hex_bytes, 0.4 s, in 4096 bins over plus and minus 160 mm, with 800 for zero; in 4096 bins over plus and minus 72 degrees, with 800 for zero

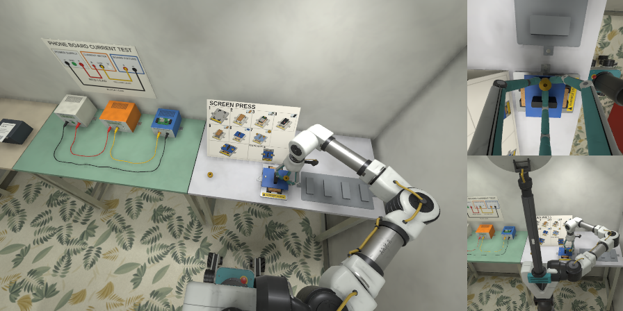R 242 951 422, 0 100 0, -58 0 -81, 22, tips 0 -18 199, 16 8 199, -15 9 199. Base. Camera 999, 0 87 50, 100 0 0

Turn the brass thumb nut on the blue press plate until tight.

8007FC8057FF7FBCF4F598007E180584282380F7C381F80D800800800
